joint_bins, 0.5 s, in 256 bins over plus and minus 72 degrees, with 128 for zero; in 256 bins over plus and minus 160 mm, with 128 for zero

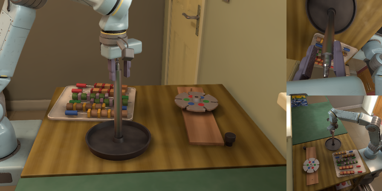R joints -18 23 -61 85 -11 101 162, 482 -195 214, 0 0 -100, -84 -54 0, 35. Torso joints 511. Base. Camera 472 -958 510, 10 90 -42, 99 -11 2

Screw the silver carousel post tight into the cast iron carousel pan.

140 124 145 126 122 125 77 125 128 128 128 128
